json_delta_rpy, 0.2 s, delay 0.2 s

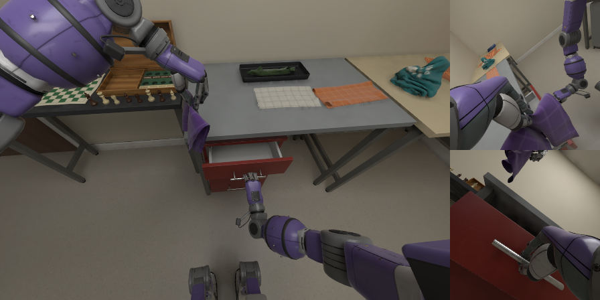R 465 -134 600, 85 0 -53, 53 0 85, 0, tips 16 42 123, 23 53 125, 4 51 124, -12 56 121. L 524 48 992, 0 0 -100, 7 100 0, 0, tips 15 -38 125, 23 -51 126, 5 -51 126, -13 -47 122. Base. Head -5 55. Camera 172 -6 1260, 57 -5 -82, -9 -100 0

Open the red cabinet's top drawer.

{"right": {"position": {"x": -17.6, "y": 0.0, "z": -0.4}, "index": {"index_x": 0.2, "index_y": -0.2, "index_z": -0.1}, "middle": {"middle_x": -0.3, "middle_y": 0.3, "middle_z": 1.0}}}
